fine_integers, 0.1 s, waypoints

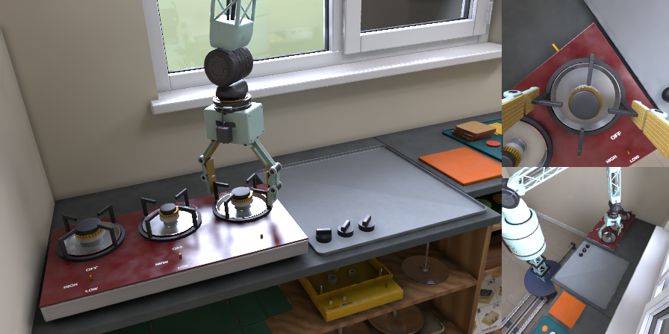R 503 -551 859, 0 0 -100, -70 71 0, 163. Base. Camera 749 416 1409, -25 -87 -43, -95 31 -7
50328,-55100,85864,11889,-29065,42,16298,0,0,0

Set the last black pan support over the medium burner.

50328,-55100,85464,12016,-28988,58,17600,24,-3,-4
